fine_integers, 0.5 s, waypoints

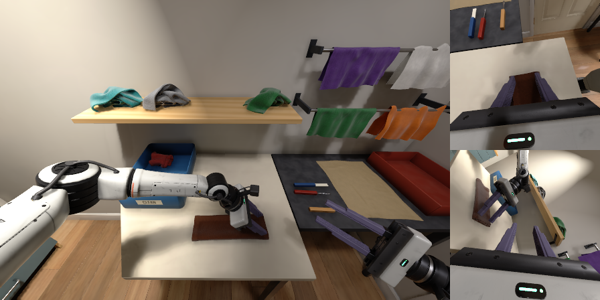R 377 -278 186, 67 74 0, 37 -34 87, 45. L 425 -129 33, 1 -59 -81, -100 -2 0, 54. Base. Head 0 38. Camera 156 0 576, 79 0 -61, 0 -100 0
37718,-27798,18567,12503,17052,21119,4502,42528,-12932,3343,18754,-18481,6135,5386,0,0,0,-20,6590

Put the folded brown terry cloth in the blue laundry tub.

37720,-27796,18564,12505,17054,21118,4502,42538,-12926,2624,18757,-18484,6138,5385,-2,-2,0,-25,6590
